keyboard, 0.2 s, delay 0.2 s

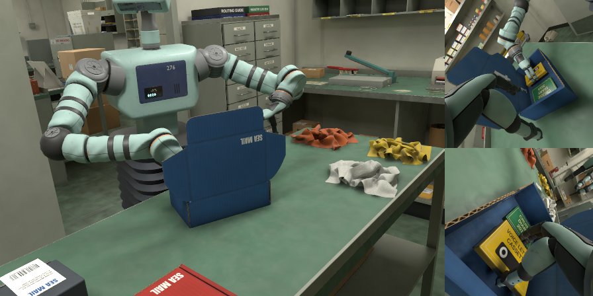R -81 476 968, 9 98 -19, 90 0 43, 66, tips 13 -3 104, 17 76 105, 3 76 106. L 107 347 1086, -6 99 -15, 75 15 64, 75, tips 13 4 104, 17 -82 106, 4 -85 105. Base. Camera 510, -2 32 95, 100 7 0

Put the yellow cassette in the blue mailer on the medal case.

R> a4 r37 w8 z7 thumb 0 -4 0 index 0 4 0 middle 0 5 0 L> a3 r15 s11 k6 e3 l5 x9 index 0 -1 0 middle 0 2 0
